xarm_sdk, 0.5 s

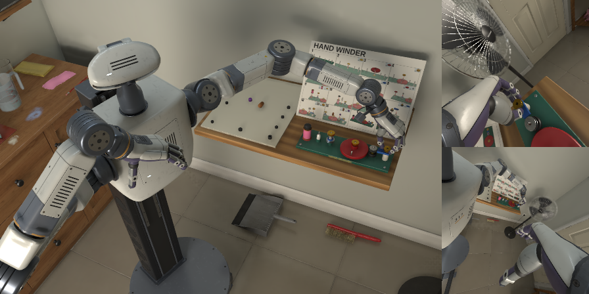R 300 -118 458, -1 0 -100, 18 98 0, 96, tips 15 -12 123, 21 106 124, 4 106 125, -13 107 122, -28 104 102. L 505 666 69, 0 1 -100, -99 -15 0, 18, tips 15 -30 124, 24 -62 126, 5 -63 126, -10 -41 58, -21 -41 52. Base. Camera 935 -439 1186, -55 46 -70, 70 71 -9
right.set_servo_cartesian([299.8, -117.7, 457.6, -179.8, -0.4, 169.4])
right.set_gripper_position(850)
right.move_thumb(15.0, -12.0, 123.1)
right.move_index(21.1, 105.6, 124.2)
right.move_middle(4.0, 106.3, 125.3)
right.move_ring(-12.5, 106.7, 121.6)
right.move_little(-28.1, 104.4, 102.2)
left.set_servo_cartesian([505.1, 666.3, 69.3, 179.8, 0.5, -81.2])
left.set_gripper_position(156)
left.move_thumb(14.6, -29.7, 124.1)
left.move_index(24.1, -62.2, 126.2)
left.move_middle(5.5, -62.5, 125.5)
left.move_ring(-9.5, -40.7, 57.7)
left.move_little(-21.4, -41.0, 52.1)
base.move(0.0, 0.0, 0.0)

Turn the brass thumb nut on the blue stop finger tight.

right.set_servo_cartesian([299.1, -117.9, 457.8, -179.8, -0.4, 169.4])
left.set_servo_cartesian([504.4, 666.6, 69.4, 179.7, 0.1, -124.9])
left.set_gripper_position(29)
left.move_thumb(15.8, -36.5, 122.2)
left.move_index(23.0, -55.1, 124.1)
left.move_middle(5.4, -58.3, 123.5)
left.move_ring(-10.3, -42.4, 56.3)
left.move_little(-21.1, -41.1, 51.9)
base.move(-0.1, 0.0, 0.0)
